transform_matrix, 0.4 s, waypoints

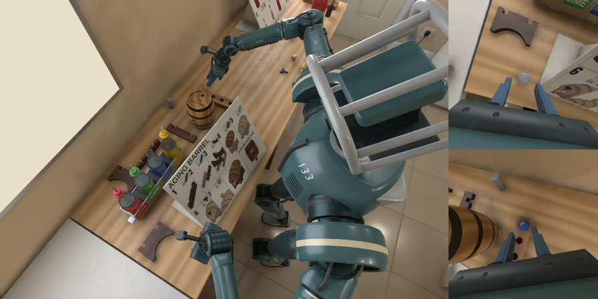R 454 -503 913, 47 7 -88, 13 -99 0, 34. L 387 194 893, 36 -10 -93, -31 -95 -1, 48. Base. Camera 265 305 1766, 8 -47 -88, -99 -12 -3
right matrix: 0.874 0.135 0.468 0.454 0.116 -0.991 0.068 -0.503 0.473 -0.005 -0.881 0.913; gripper: 0.034
left matrix: 0.880 -0.306 0.364 0.387 -0.288 -0.952 -0.104 0.194 0.378 -0.014 -0.926 0.893; gripper: 0.048
base: 0.000 0.000 0.000

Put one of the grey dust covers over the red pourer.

right matrix: 0.874 0.135 0.467 0.465 0.117 -0.991 0.068 -0.500 0.472 -0.005 -0.882 0.891
left gripper: 0.047
